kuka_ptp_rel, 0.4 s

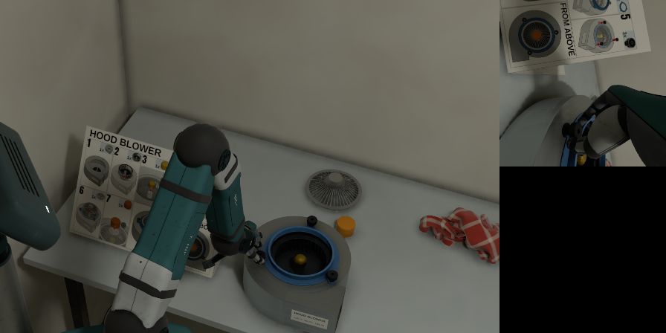R joints 37 36 132 -34 -42, 437 -299 131, -4 -48 -88, 100 -8 0, 12, tips 15 27 125, 15 66 126, 7 43 74. Torso joints 727. Base. Camera -757 -41 1569, 72 -13 -68, -15 -99 4

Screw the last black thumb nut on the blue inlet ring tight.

GRIP(0.0)
SET_thumb({thumb_x 2.1, thumb_y 18.0, thumb_z -5.8})
SET_index({index_x 2.9, index_y -19.9, index_z -5.5})
SET_middle({middle_x 0.1, middle_y -0.8, middle_z -2.9})
